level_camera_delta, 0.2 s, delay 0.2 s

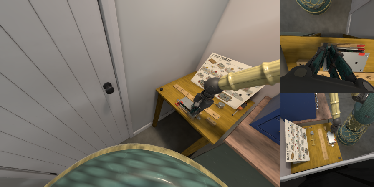R 371 543 356, -1 100 -1, -29 0 96, 8. Camera 1413, 0 72 70, 100 0 0

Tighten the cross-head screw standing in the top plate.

R499500508500563500499
